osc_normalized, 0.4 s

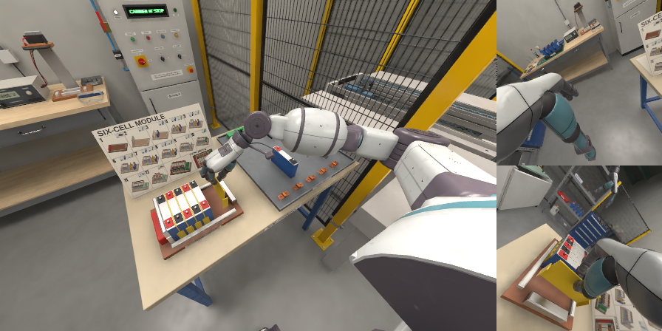R 569 -115 143, 21 21 -95, -9 98 20, 0, tips 22 48 152, 29 66 154, 5 67 154. L 456 519 329, 1 0 -100, -94 -34 0, 119, tips 21 13 152, 30 -130 154, 6 -130 154. Base. Head -28 46. Camera 169 -37 617, 61 -33 -72, -47 -88 0

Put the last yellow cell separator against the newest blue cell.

[-0.024, 0.046, -0.034, 0.006, 0.004, -0.008, 1.00, 0.000, 0.000, 0.000, 0.000, 0.000, 0.000, 0.000, 0.000, 0.000, 0.000, 0.000, 0.000, 0.000, 0.000, 0.000, -1.00, 0.000, 0.000, 0.000, 0.000, 0.000, 0.000, 0.000, 0.000, 0.000, 0.000, 0.000, 0.000, 0.000, 0.000]
